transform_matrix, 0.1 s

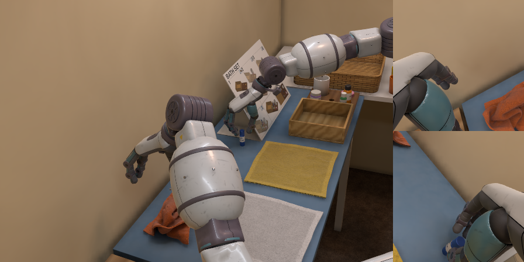R 801 -371 873, -1 1 -100, 91 42 0, 28, tips 21 34 153, 30 82 154, 6 83 154. L 837 186 1034, 0 0 -100, -100 0 0, 119, tips 22 14 152, 30 -130 154, 6 -130 154. Camera 343 943 1693, 38 -77 -50, -91 -40 -8
right matrix: -0.423 0.906 -0.006 0.801 0.906 0.423 0.008 -0.371 0.010 -0.002 -1.000 0.873; gripper: 0.028; thumb: 0.021 0.034 0.153; index: 0.030 0.082 0.154; middle: 0.006 0.083 0.154
left matrix: 0.001 -1.000 -0.001 0.837 -1.000 -0.001 -0.001 0.186 0.001 0.001 -1.000 1.034; gripper: 0.119; thumb: 0.022 0.014 0.152; index: 0.030 -0.130 0.154; middle: 0.006 -0.130 0.154

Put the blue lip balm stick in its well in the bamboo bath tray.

right matrix: -0.423 0.906 -0.006 0.801 0.906 0.423 0.008 -0.371 0.009 -0.002 -1.000 0.873; gripper: 0.025; thumb: 0.021 0.037 0.153; index: 0.030 0.079 0.154; middle: 0.006 0.080 0.154
